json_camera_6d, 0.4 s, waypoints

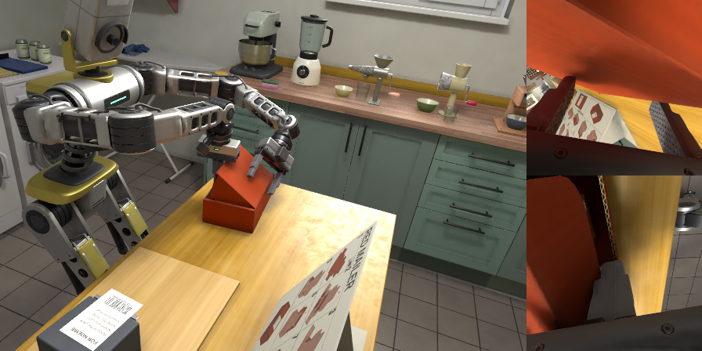R -132 6 1152, -9 84 53, -98 -18 12, 0. L -5 19 1143, -41 81 -43, 67 58 46, 77. Base. Camera 648, 10 -88 -47
{"right": {"position": [-0.132, 0.006, 1.152], "rotation": [-0.194, 0.505, -0.841, -0.977, -0.177, 0.119], "gripper": 0.000}, "left": {"position": [-0.005, 0.019, 1.143], "rotation": [-0.618, 0.101, 0.780, 0.674, 0.579, 0.458], "gripper": 0.077}, "base": [0.000, 0.000, 0.000]}

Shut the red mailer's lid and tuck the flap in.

{"right": {"position": [-0.132, 0.006, 1.152], "rotation": [-0.195, 0.502, -0.843, -0.981, -0.118, 0.156], "gripper": 0.000}, "left": {"position": [-0.013, 0.023, 1.153], "rotation": [-0.458, 0.211, 0.864, 0.789, 0.545, 0.285], "gripper": 0.077}, "base": [0.000, 0.000, 0.000]}
